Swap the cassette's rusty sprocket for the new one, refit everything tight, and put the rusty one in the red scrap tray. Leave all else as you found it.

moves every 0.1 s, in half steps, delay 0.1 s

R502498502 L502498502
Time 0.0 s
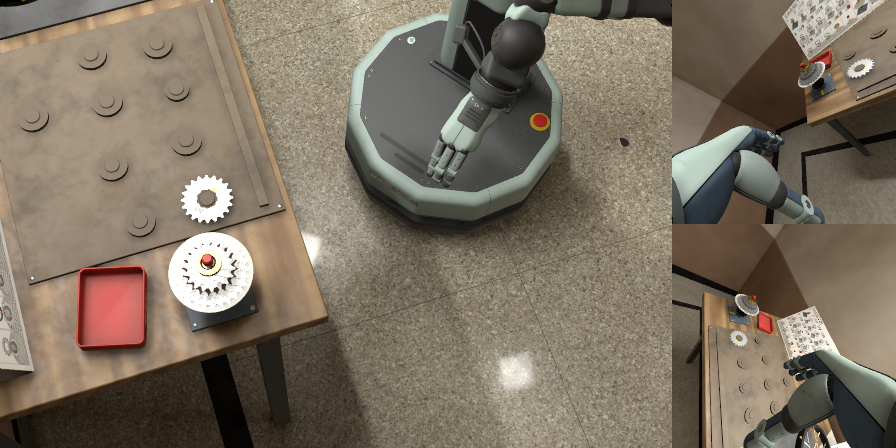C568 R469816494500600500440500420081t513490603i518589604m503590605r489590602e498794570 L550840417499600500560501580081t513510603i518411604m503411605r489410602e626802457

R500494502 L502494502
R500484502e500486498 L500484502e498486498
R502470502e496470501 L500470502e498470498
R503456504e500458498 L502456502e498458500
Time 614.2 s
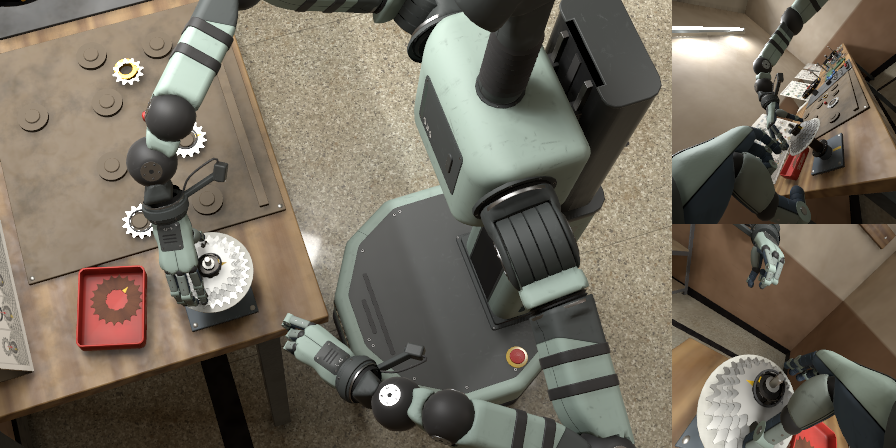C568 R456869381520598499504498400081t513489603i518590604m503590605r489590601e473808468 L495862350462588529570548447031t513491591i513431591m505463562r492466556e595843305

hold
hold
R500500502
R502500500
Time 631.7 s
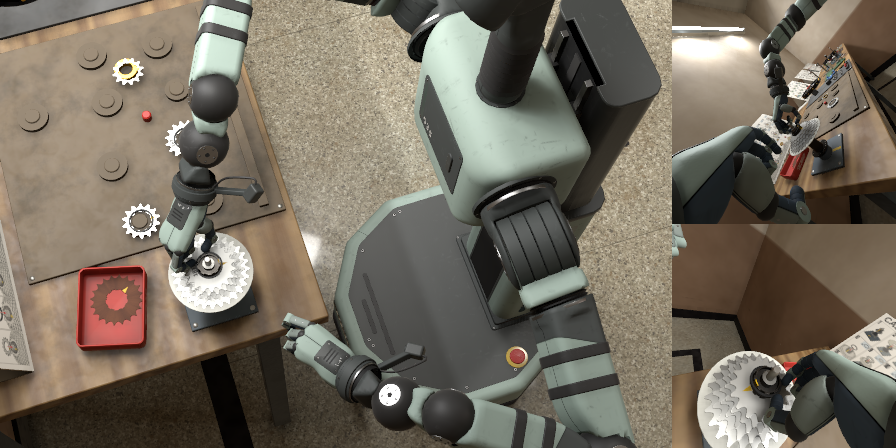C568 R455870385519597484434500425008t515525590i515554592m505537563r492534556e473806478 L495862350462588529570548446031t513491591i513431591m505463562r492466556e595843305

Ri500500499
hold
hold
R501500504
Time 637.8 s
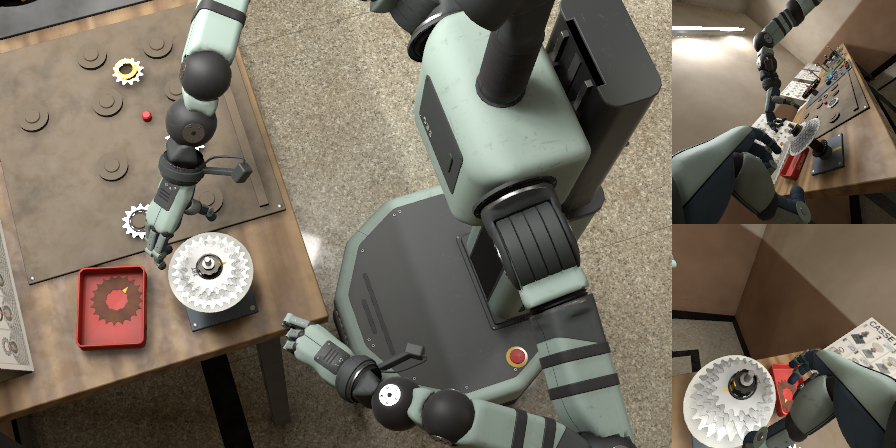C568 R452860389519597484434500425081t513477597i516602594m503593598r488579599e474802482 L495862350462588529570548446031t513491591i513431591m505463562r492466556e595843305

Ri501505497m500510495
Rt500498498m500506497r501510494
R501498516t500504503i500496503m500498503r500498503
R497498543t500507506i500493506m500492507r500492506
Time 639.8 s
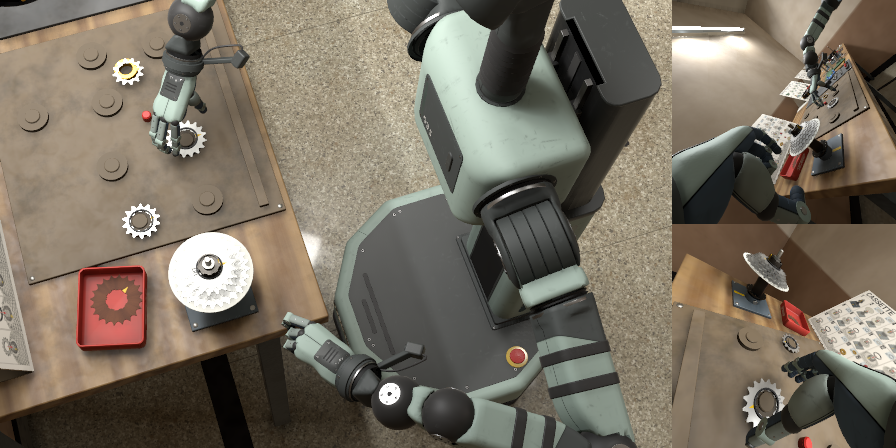C568 R446887448510599491449497414080t512493604i518584606m503586605r490586602e491821528 L495862351462588529570548446031t513491591i513431591m505463562r492466556e595843304

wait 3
R502498500
hold
R502498500
hold
hold
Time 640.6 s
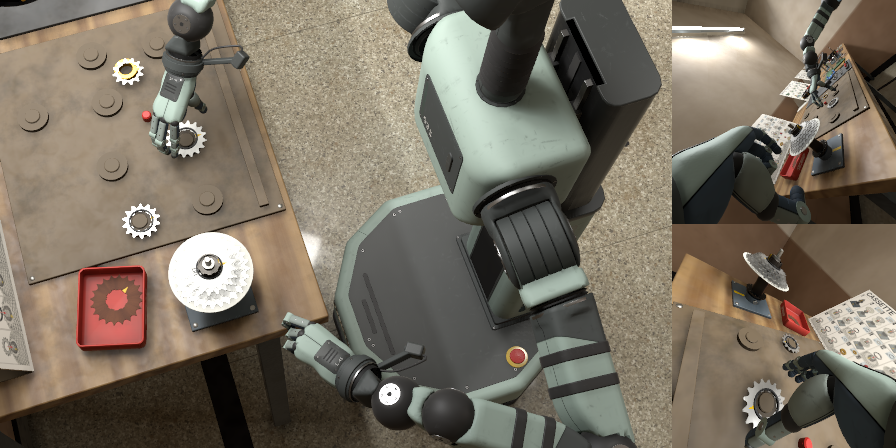C568 R446886447510599491449497414081t512492604i518586605m503586605r490586602e490821528 L495862351462588529570548446031t513491591i513431591m505463562r492466556e595843304

R500514500
R500528500
R500532502
R498530502
R500524502
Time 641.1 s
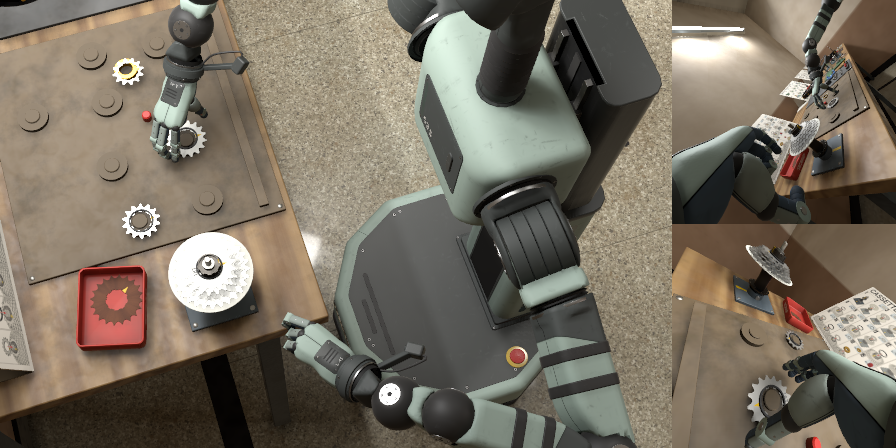C568 R446891447510599491449497414081t512492604i518586605m503586605r490586602e490822527 L495862350462588529570548446031t513491591i513431591m505463562r492466556e595843304

R502514502
R502506502
hold
hold
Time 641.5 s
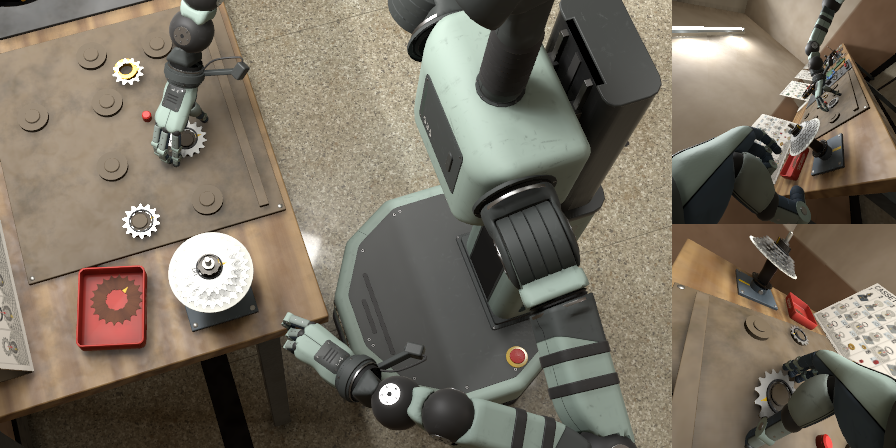C568 R446895447510599491449497414081t512492604i518586605m503586605r490586602e489824527 L495862351462588529570548446031t513491591i513431591m505463562r492466556e595843305

hold
R502502500
hold
hold
R502498502
R500496502
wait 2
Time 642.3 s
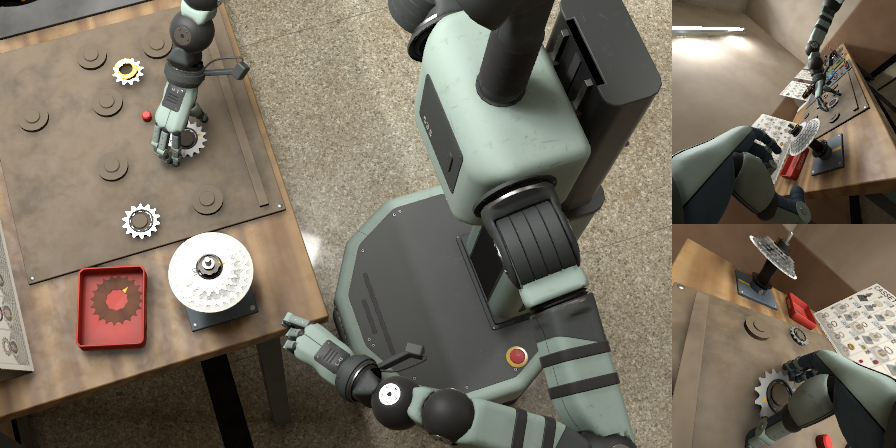C568 R446895447510599491449497414081t512492604i518586605m503586605r490586602e489824527 L495862350462588529570548446031t513491591i513431591m505463562r492466556e595843304

hold
Rt500504500i500498500m500497500r500496500
Rt500506500i500496500m500495500r500495500
Ri500496500r500495500
Rt500505500i500496500m500495500r500495500
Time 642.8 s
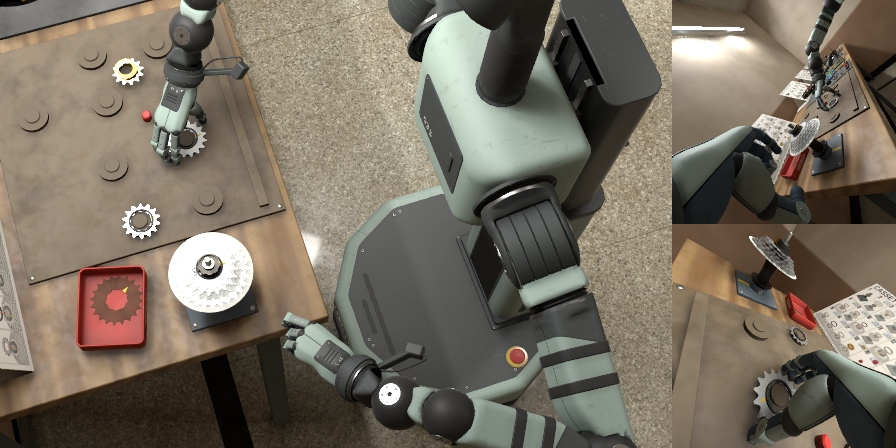C568 R446895447510599491449497414071t513498604i518582605m503582605r490581602e489823527 L495862351462588529570548446031t513491591i513431591m505463562r492466556e595843304

Rt500505500i500495500m500495500r500495500
Rt500506500m500495500r500495500
Rt500506500i500496500m500495500r500495500
Rt500501500i500499500m500501500r500495500
Rt500505500i500498500m500499500r500497500
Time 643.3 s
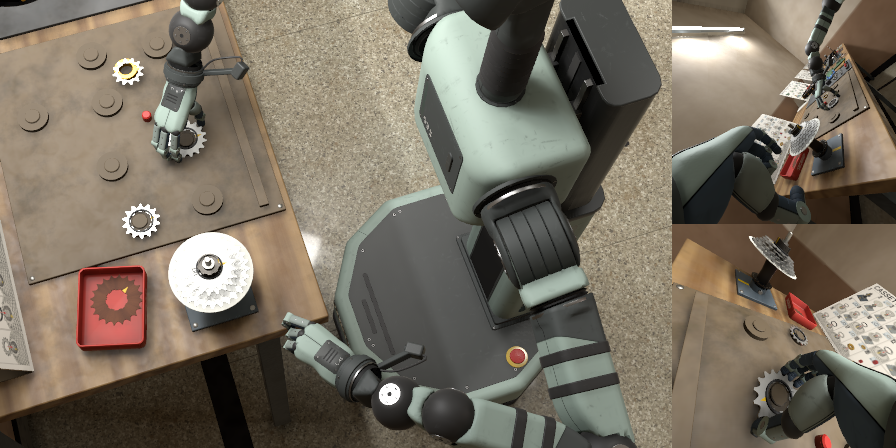C568 R446895447510599491449497414064t513502604i518578605m503578605r490575602e489823527 L495862351462588529570548446031t513491591i513431591m505463562r492466556e595843304

Ri500499500r500499500
Rt500506501m500498500
hold
Ri500498501
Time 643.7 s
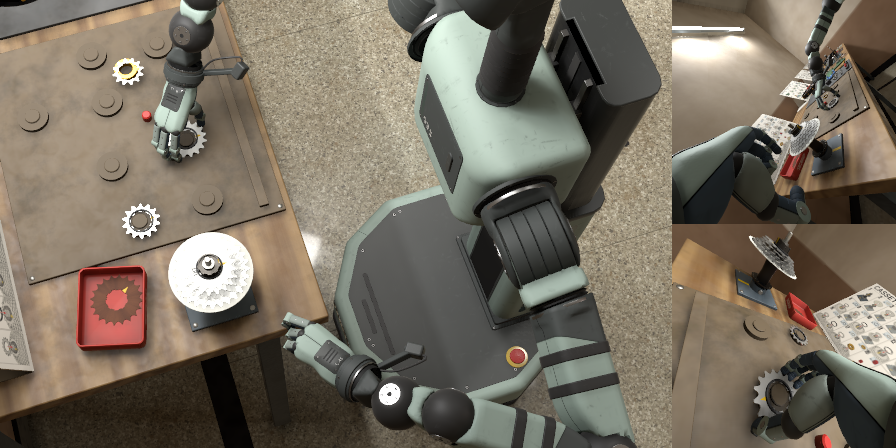C568 R446895447510599491449497414064t513502604i518578605m503579605r490575602e489823527 L495862351462588529570548446031t513491591i513431591m505463562r492466556e595843304

Rt499505500i500498500
hold
hold
hold
hold
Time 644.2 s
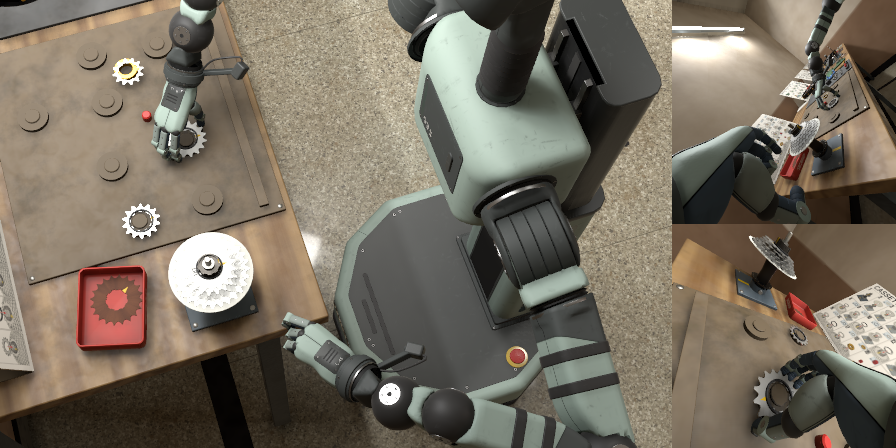C568 R446895447510599491449497414064t513502604i518578605m503579605r489575602e489823527 L495862351462588529570548446031t513491591i513431591m505463562r492466556e595843304

hold
R502496500
R502492500
hold
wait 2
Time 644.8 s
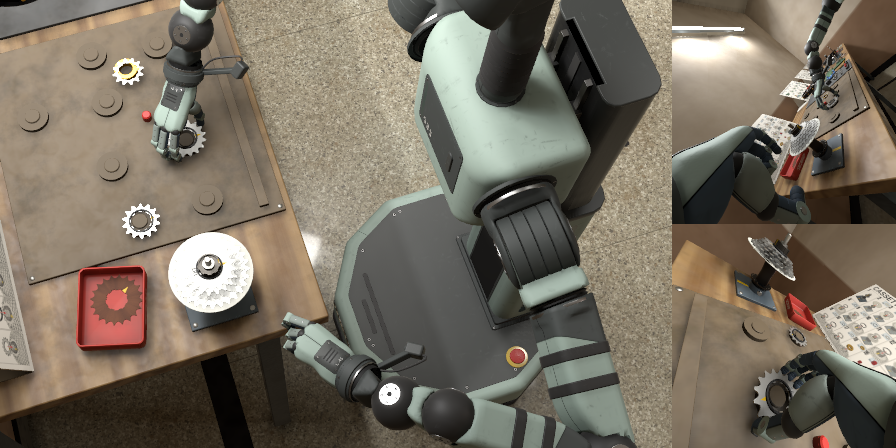C568 R446894447510599491449497414064t512502604i518578605m503579605r489575602e489823527 L495862350462588529570548446031t513491591i513431591m505463562r492466556e595843304

R502498502
R502496502
R502492502e500506500
R502488502
R502484502
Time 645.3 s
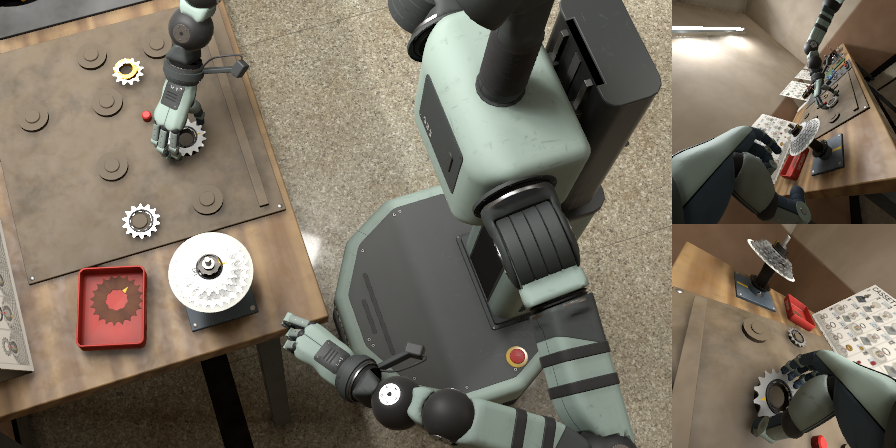C568 R446893447510599491449497414064t512502604i518578605m503579605r489575602e489824527 L495862351462588529570548446031t513491591i513431591m505463562r492466556e595843304

R502482500
R502484500
R502486500
R502490502
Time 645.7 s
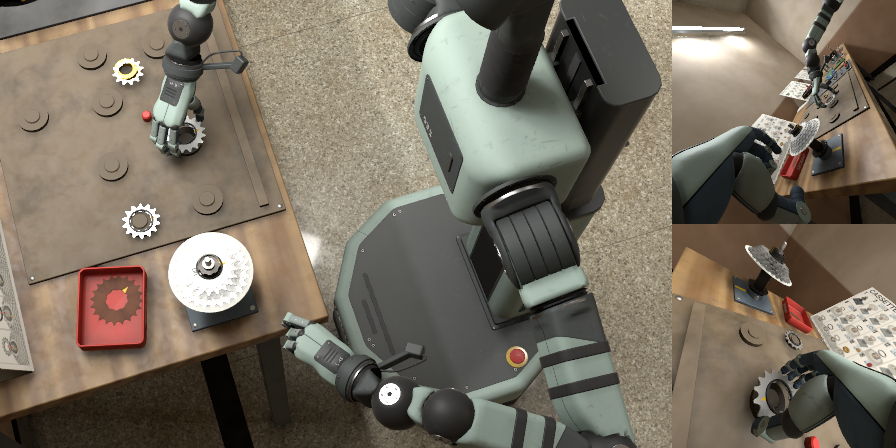C568 R446890447510599491449497414064t512502604i518578605m503579605r489575602e490823528 L495862350462588529570548446031t513491591i513431591m505463562r492466556e595843304

R502494502
hold
R500498500
hold
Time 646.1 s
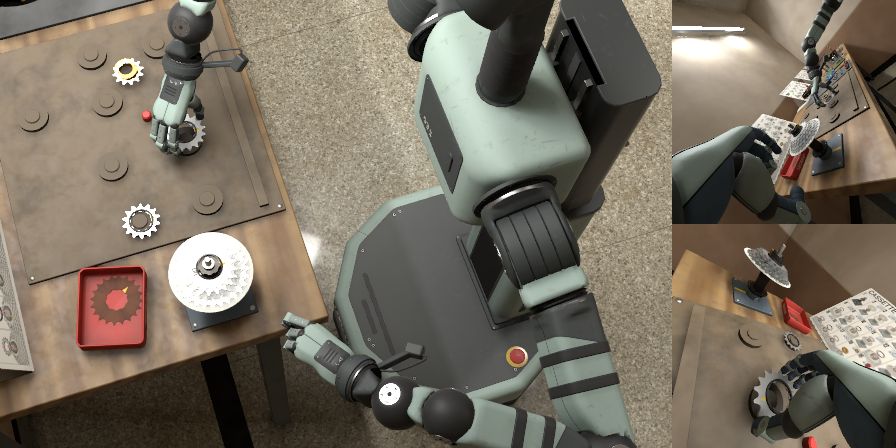C568 R446889447510599491449497414064t512502604i518578605m503579605r489575602e490822528 L495862351462588529570548446031t513491591i513431591m505463562r492466556e595843304

hold
R502496500
R504494497
R503490495
R503488495
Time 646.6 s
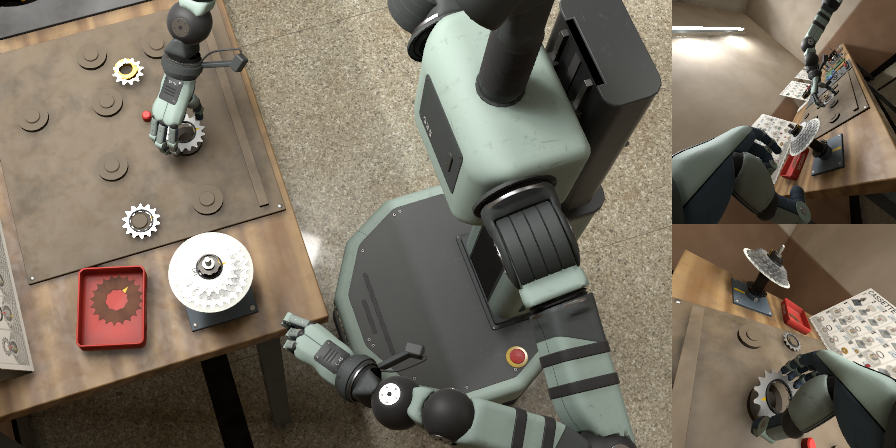C568 R446888447510599491449497414064t512502604i518578605m503579605r489575602e490822527 L495862351462588529570548446031t513491591i513431591m505463562r492466556e595843304

R505484491
R504478487
R505472483
R507468479
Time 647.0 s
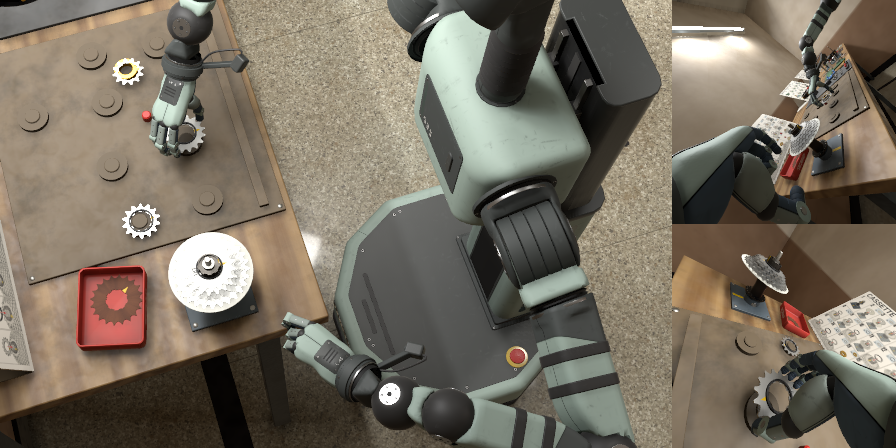C568 R446884444510599491449497414064t512502604i518578605m503579605r489575602e489820526 L495862351462588529570548446031t513491591i513431591m505463562r492466556e595843304

R508460472
R509454466
R512450460
R513446453
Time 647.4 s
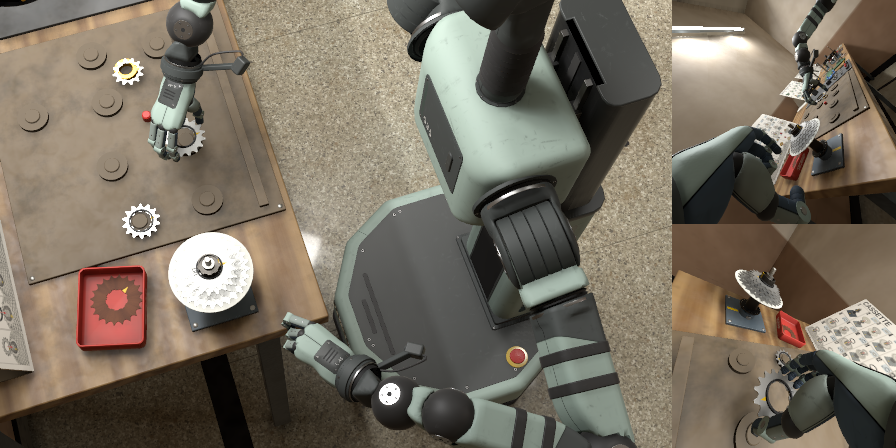C568 R448875437510599491449497414064t512502604i518578605m503579605r489575602e486814522 L495862351462588529570548446031t513491591i513431591m505463562r492466556e595843304

R513444445
R516444437
R517446430e477468445
R520452424
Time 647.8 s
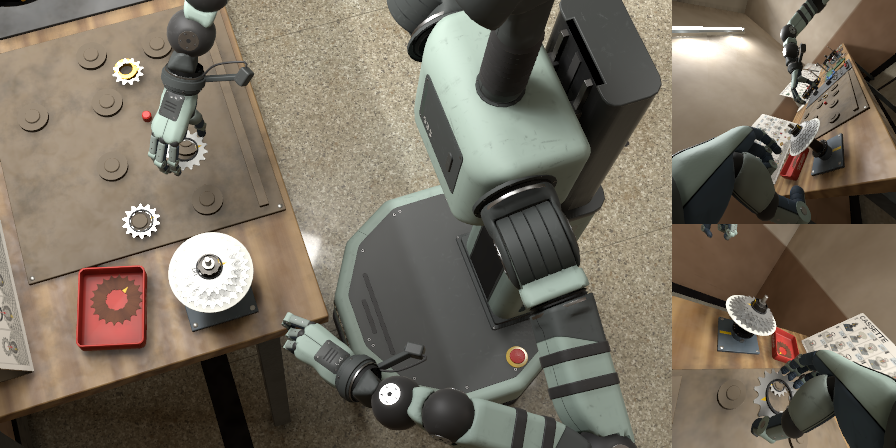C568 R450863424510599491449497414064t512502604i518578605m503579605r489575602e482807512 L495862350462588529570548446031t513491591i513431591m505463562r492466556e595843304

R519462420
R519466416
R521476418
R521482420
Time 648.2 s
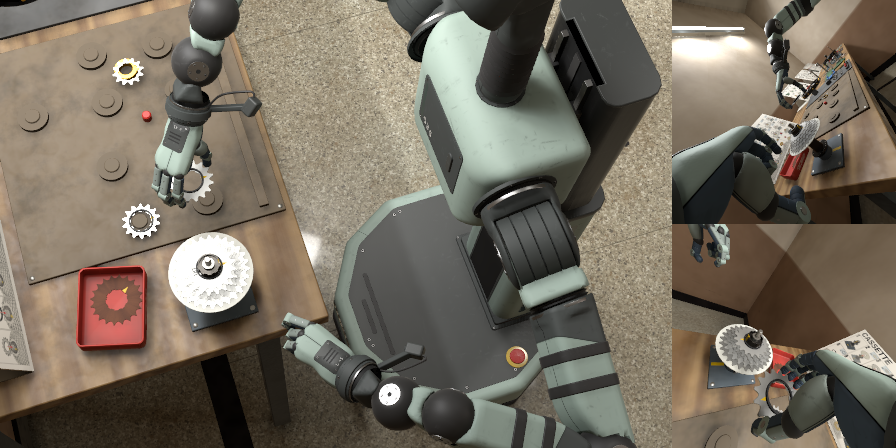C568 R454855406510599491449498414064t512502604i518578605m503579605r489575602e478799496 L495862350462588529570548446031t513491591i513431591m505463562r492466556e595843304

R518488424e488490425
R517494428e490496429
R516502439e494498436
R514506447e495502444
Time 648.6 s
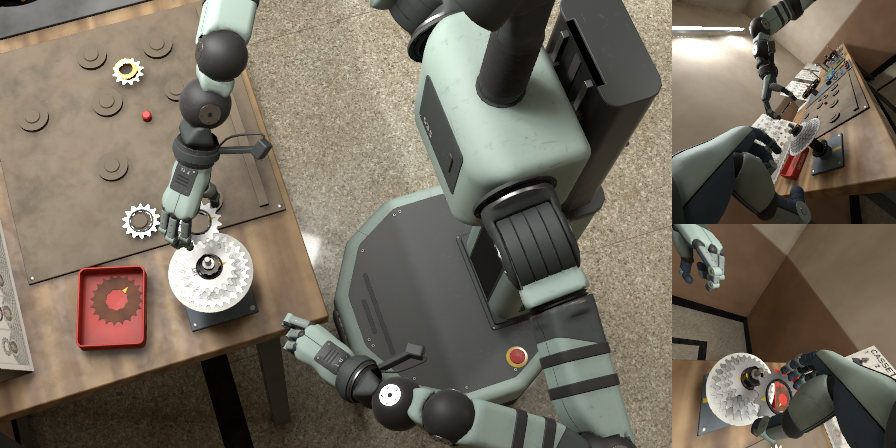C568 R457854391510599491449498414064t512502604i518578605m503579605r489575602e477798484 L495862350462588529570548446031t513491591i513431591m505463562r492466556e595843305

R510516462
R508526476
R505528491
R502524500
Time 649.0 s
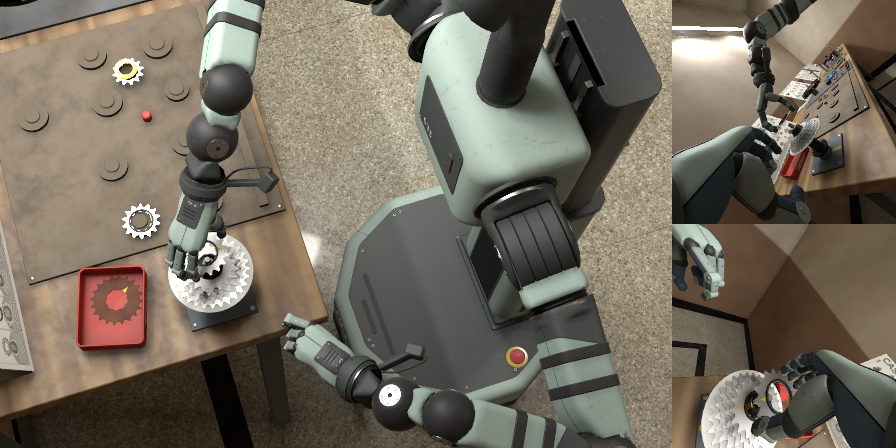C568 R460858381510599491449497414064t512502604i518578605m503579605r489575602e475800474 L495862350462588529570548447031t513491591i513431591m505463562r492466556e595843305

R503520504
R503514504
R502508502
R500504502
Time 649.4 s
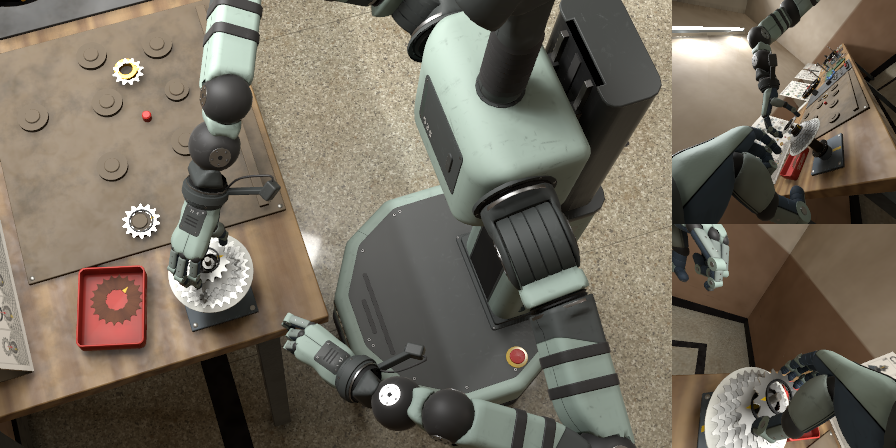C568 R460862381510599491449497414064t512502604i518578605m503579605r489575602e475801474 L495862350462588529570548446031t513491591i513431591m505463562r492466556e595843305

R501502504
hold
hold
hold
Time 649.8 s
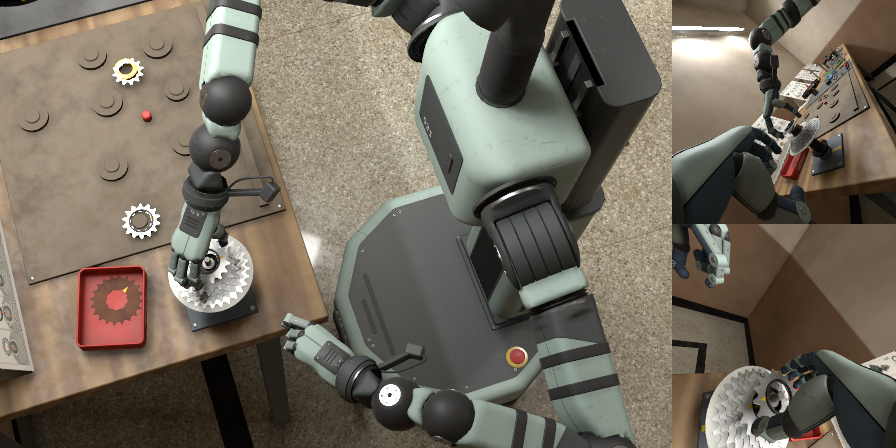C568 R460863381510599491449497414064t512502604i518578605m503579605r489575602e475802474 L495862350462588529570548446031t513491591i513431591m505463562r492466556e595843305

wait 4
R503504504
R503508504500500498500
R501510504
R501508504
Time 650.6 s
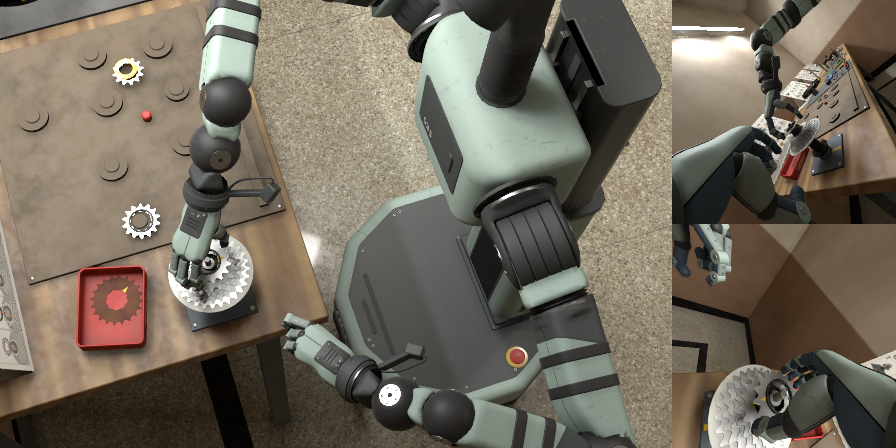C568 R460865381511599491449498414064t512502604i518578605m503579605r489575602e474802474 L495862350462588529570548446031t513491591i513431591m505463562r492466556e595843305

R501504504
hold
R502500502
hold
hold
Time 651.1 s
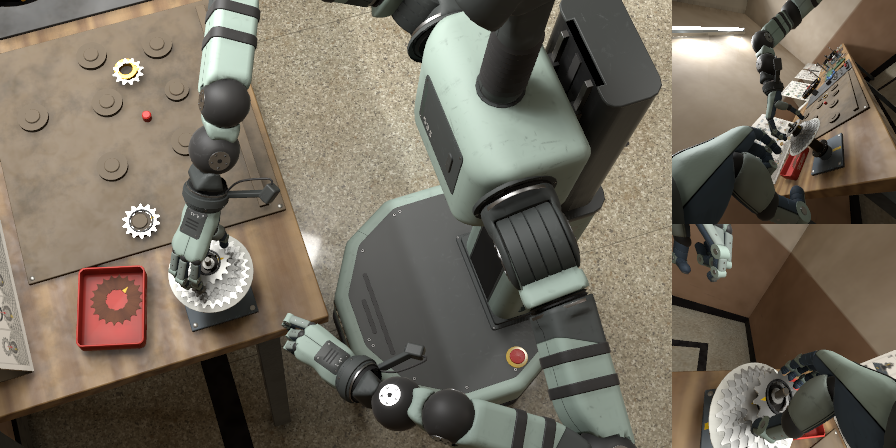C568 R460866381511599491449498414064t512502604i518578605m503579605r489575602e474803474 L495862350462588529570548446031t513491591i513431591m505463562r492466556e595843305

hold
hold
R500500502
hold
R502502502
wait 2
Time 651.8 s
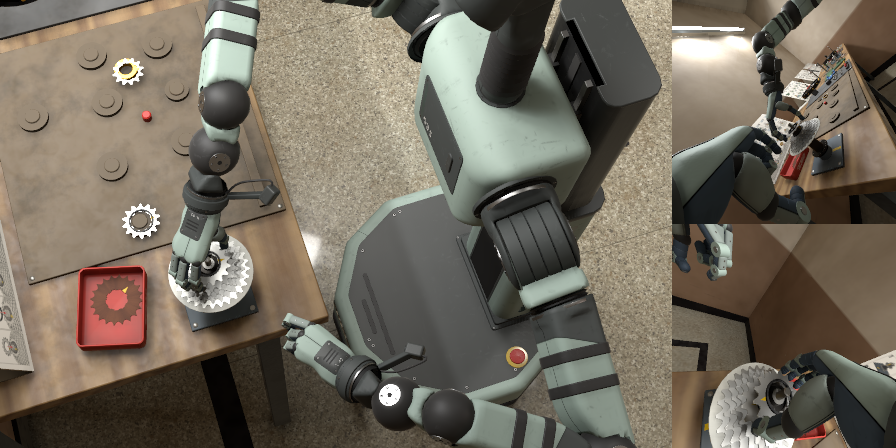C568 R460866381511599491449498414064t512502604i518578605m503579605r489575602e474803474 L495862350462588529570548446031t513491591i513431591m505463562r492466556e595843305

R501498504
hold
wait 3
R502500502
R502500502500498500500
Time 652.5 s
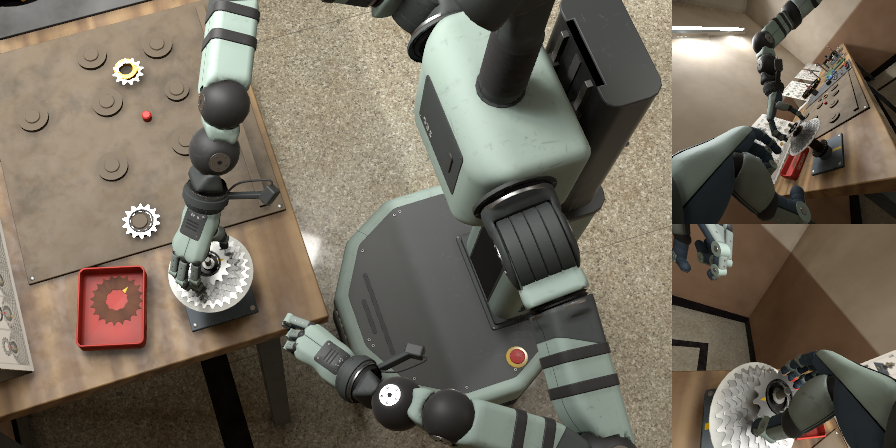C568 R460866381511599491449498414064t512502604i518578605m503579605r489575602e474803474 L495862350462588529570548446031t513491591i513431591m505463562r492466556e595843305

hold
R503500504
R503500504500502500500
R501500504
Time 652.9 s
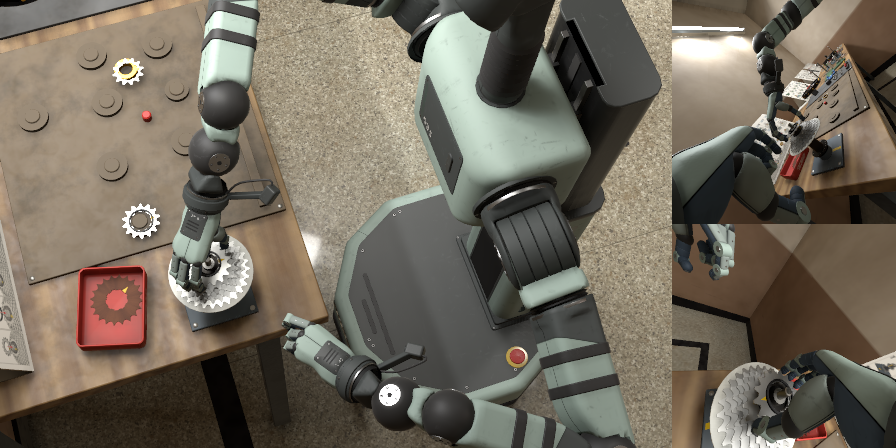C568 R460866381511599491449498414063t512502604i518578605m503579605r489575602e474803474 L495862350462588529570548446031t513491591i513431591m505463562r492466556e595843305

R500500502500504500500
R500500502500502500500
R500500502500498502500
R500498502500496502500
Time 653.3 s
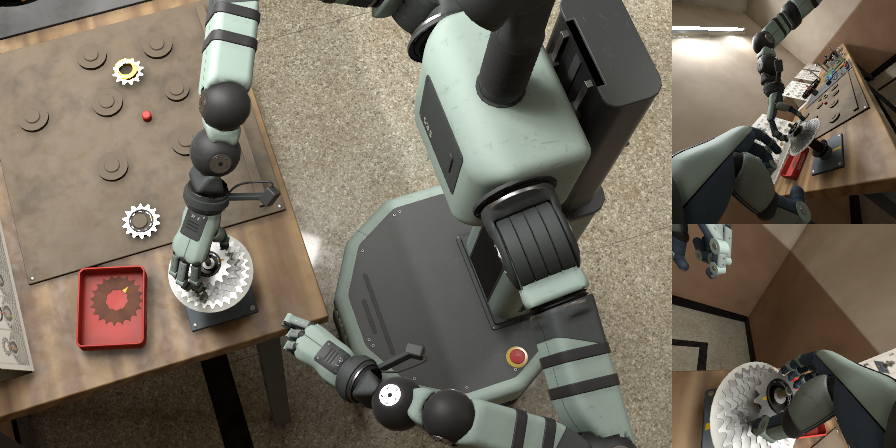C568 R460867381510599491449498414063t512503604i518578605m503579605r490575602e474803473 L495862350462588529570548446031t513491591i513431591m505463562r492466556e595843305

R502498502
hold
hold
R503498504
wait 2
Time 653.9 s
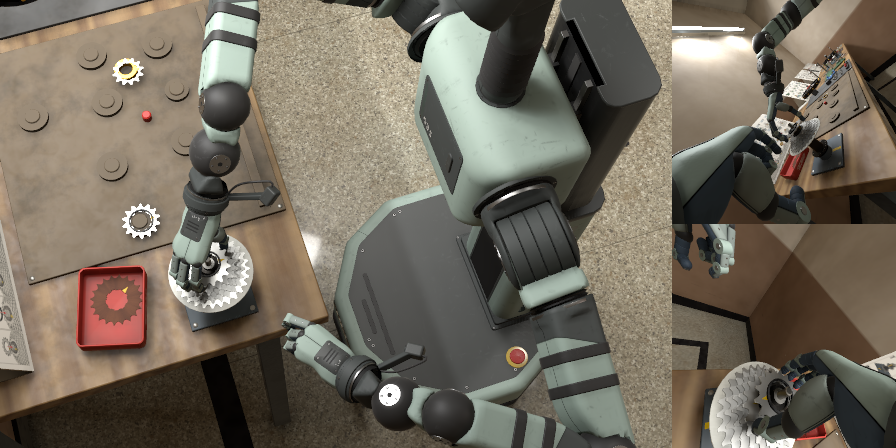C568 R460867381510599492449498414063t512503604i518578605m503579605r489575602e474803473 L495862350462588529570548446031t513491591i513431591m505463562r492466556e595843305

hold
hold
R503498504
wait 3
R501500504
hold
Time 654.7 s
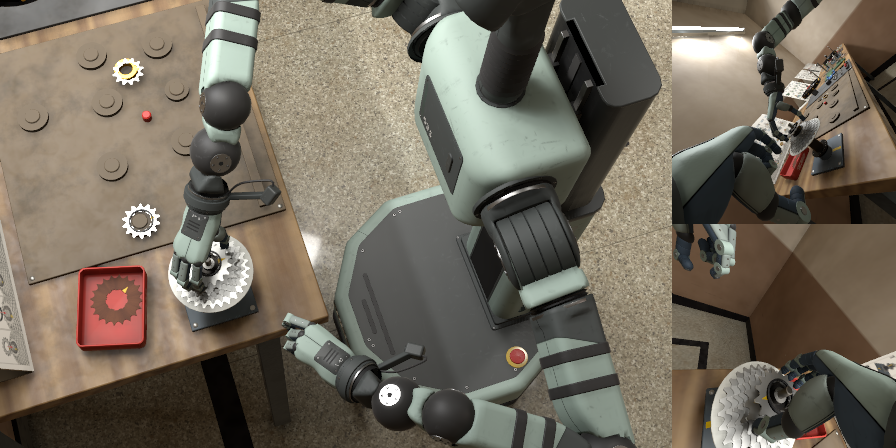C568 R460867381510599492449498414063t512503604i518578605m503579605r489575602e474803474 L495862350462588529570548446031t513491591i513431591m505463562r492466556e595843305

R501500504
hold
hold
R500500502498502502500
R502502502497502505500
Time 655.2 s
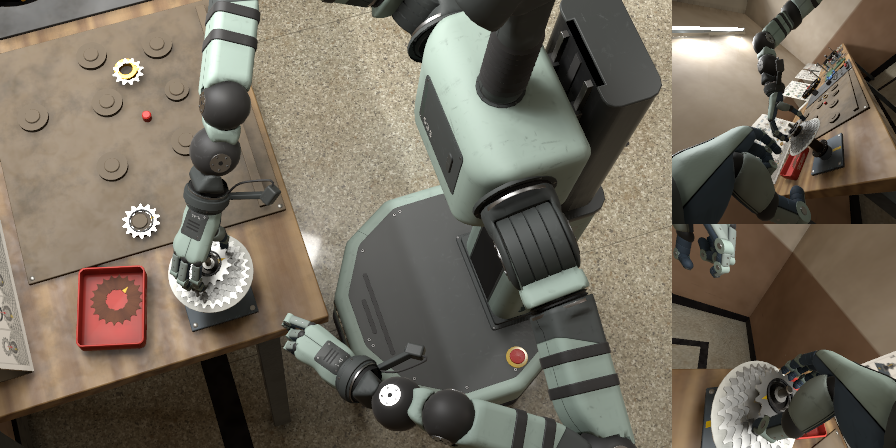C568 R460867381510599491449498414063t512503604i518578605m503579605r490575602e474803474 L495862350462588529570548447031t513491591i513431591m505463562r492466556e595843305

R503502504497500507500
hold
hold
R500498502500500502500
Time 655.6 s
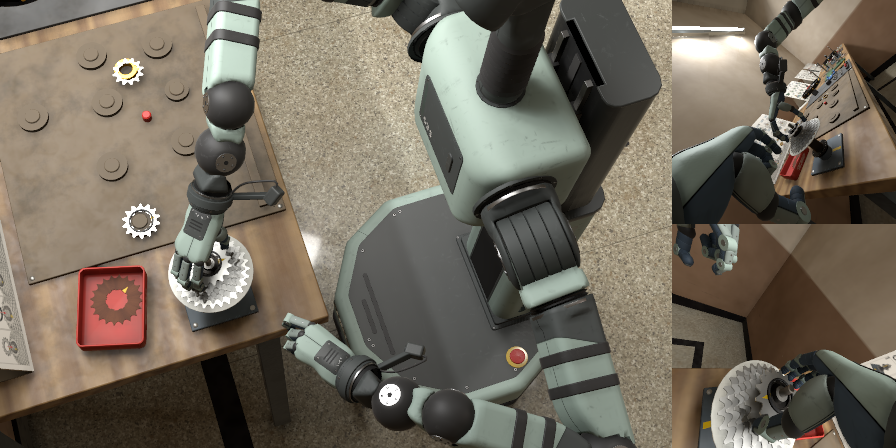C568 R460867381507599490449495414063t512503604i518578605m503579605r490574602e474803474 L495862350462588529570548446031t513491591i513431591m505463562r492466556e595843305

Rt501504501i499498501
hold
hold
R502500502
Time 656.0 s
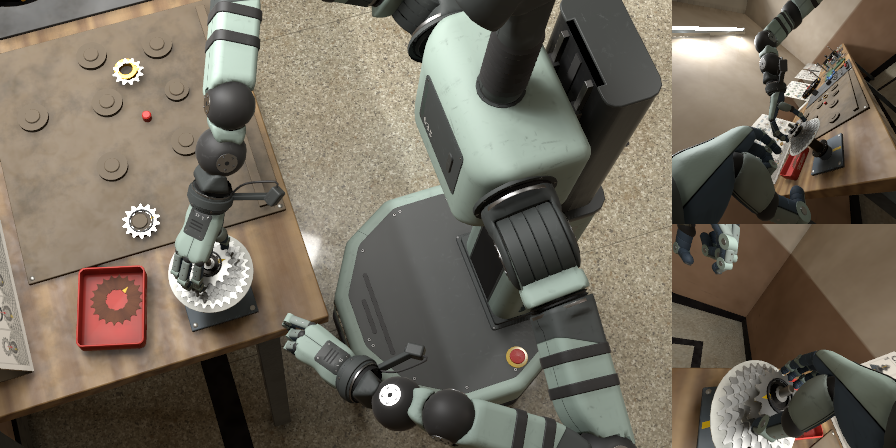C568 R460867381506599490449495414063t513503605i517578606m503578605r490574602e474803474 L495862350462588529570548446031t513491591i513431591m505463562r492466556e595843305

R502502502
hold
hold
R502500502
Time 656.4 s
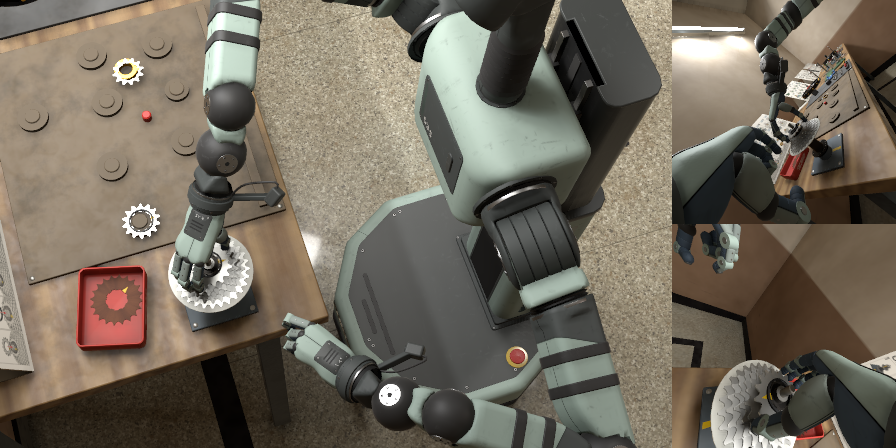C568 R460868381506599490449495414063t513503605i517578606m503578605r490574602e474803474 L495862350462588529570548446031t513491591i513431591m505463562r492466556e595843305

hold
hold
hold
hold
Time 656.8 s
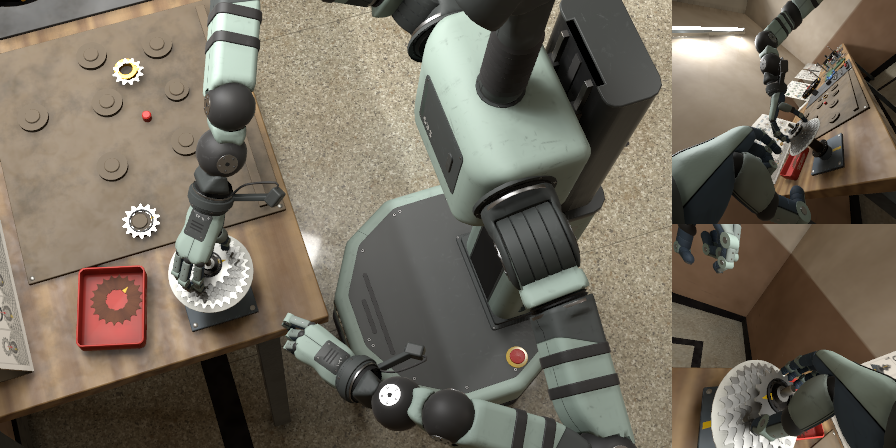C568 R460868381506599490449495414063t513503605i517577606m503578605r490574602e474803474 L495862350462588529570548446031t513491591i513431591m505463562r492466556e595843305

Rt500502500i500499500m500499500
Rt501500500i501500500m500499500
Rt500499500i500501500m500501500r500501500
R501498504
Rt500499500i499502500m500502500r500502500
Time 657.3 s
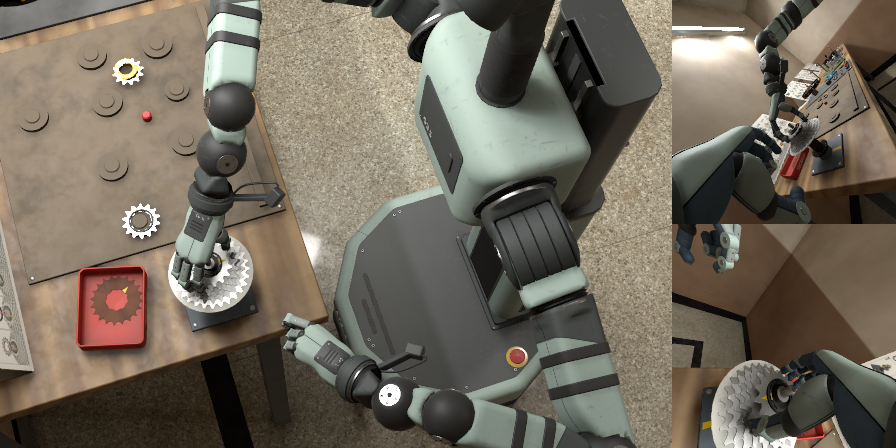C568 R460868381506599490449495414065t513501605i517578606m503579605r490575602e474803474 L495862350462588529570548446031t513491591i513431591m505463562r492466556e595843305

Rt500499500m500502500r500502500
Rt500497500i500502500m500503500r500503500
Ri500501500
Rt500499500
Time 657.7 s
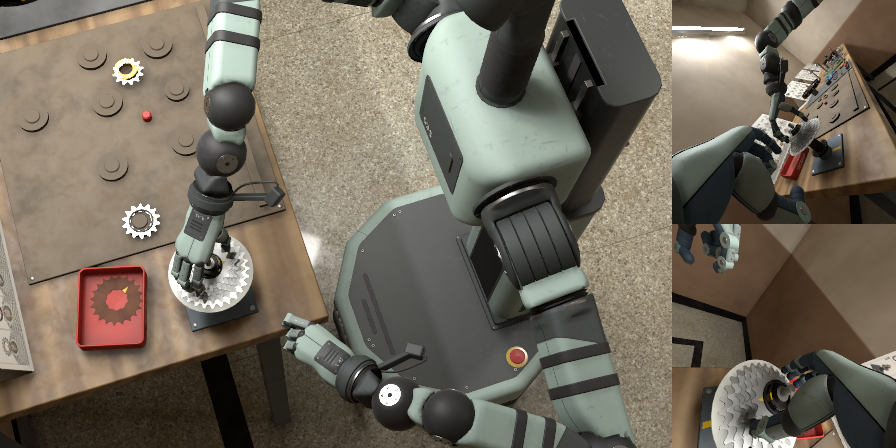C568 R460868381506599490449495414070t513499605i517581606m503582605r489578602e474803474 L495862350462588529570548447031t513491591i513431591m505463562r492466556e595843305

Rt500499500r500504500
Rt500498500i501501500r500505500
hold
Ri501501500
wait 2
R502484502500506498500
R502468502499512496500
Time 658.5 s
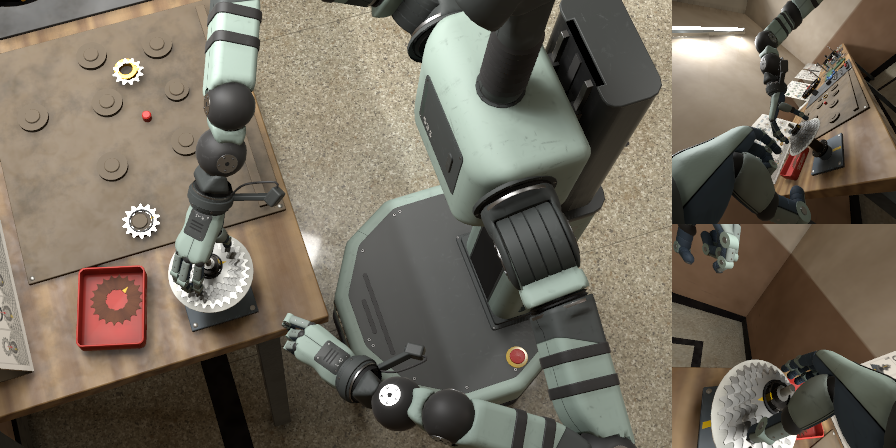C568 R460867381507599490448495415073t513496605i518582606m503582605r489583602e474803474 L495862350462588529570548446031t513491591i513431591m505463562r492466556e595843305

R502464502501514496500
R502470502501514496500
R500480502
hold
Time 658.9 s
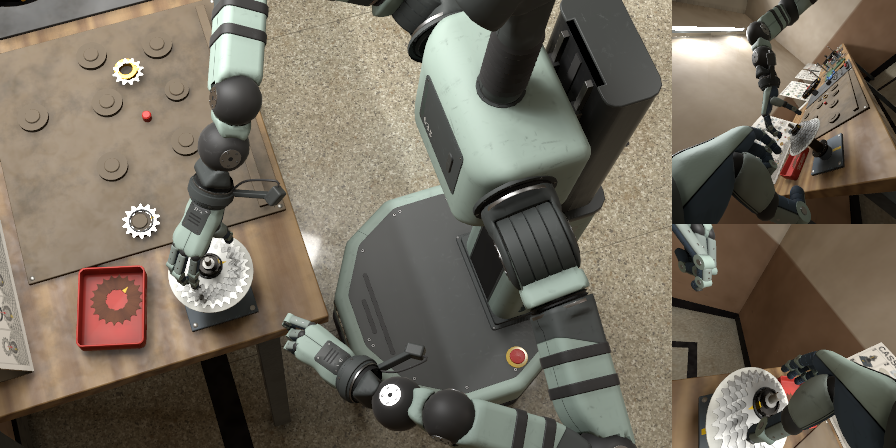C568 R460861381508599490440497420073t513496605i518582606m503582605r489583602e476799473 L495862350462588529570548446031t513491591i513431591m505463562r492466556e595843305

hold
hold
R486488516e498506512
R471478531
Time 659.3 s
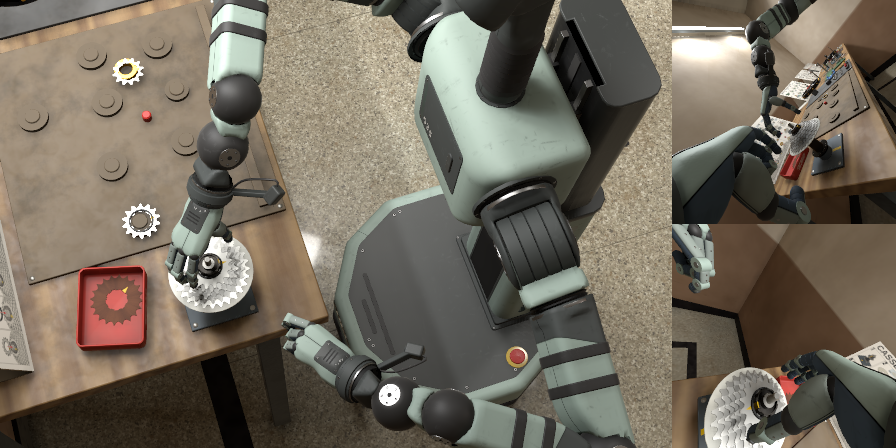C568 R459859382508599490440497420073t513496605i518582606m503582605r489583602e476799474 L495862350462588529570548447031t513491591i513431591m505463562r492466556e595843305

R457482546t500503501i500499500m500499500
R444492556t499500500i500500499m501500500
R437500561t500503500i500499500m500499500
R433508564
